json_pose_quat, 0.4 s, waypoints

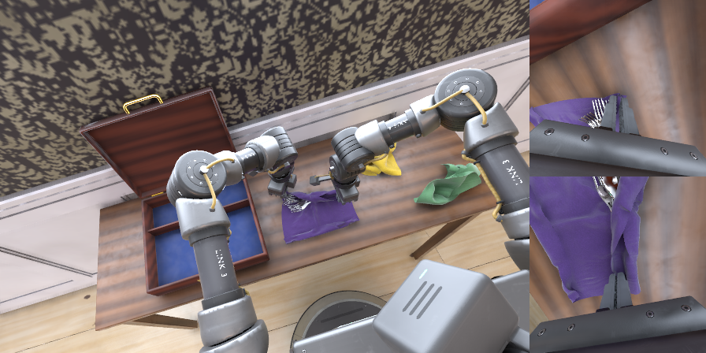R 482 -74 14, 0 0 -100, 100 0 0, 2. L 559 93 20, 0 0 -100, 81 -59 0, 7. Base. Camera 128 145 883, 51 -1 -86, -26 -95 -15
{"right": {"position": [0.482, -0.074, 0.014], "rotation": [0.000, 0.708, 0.706, 0.001], "gripper": 0.002}, "left": {"position": [0.559, 0.093, 0.020], "rotation": [0.001, 0.892, 0.452, 0.002], "gripper": 0.007}, "base": [0.000, 0.000, 0.000]}

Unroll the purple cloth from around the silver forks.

{"right": {"position": [0.486, -0.073, 0.020], "rotation": [-0.005, 0.709, 0.705, 0.007], "gripper": 0.000}, "left": {"position": [0.561, 0.093, 0.020], "rotation": [0.005, 0.888, 0.460, 0.001]}, "base": [0.000, 0.000, 0.001]}
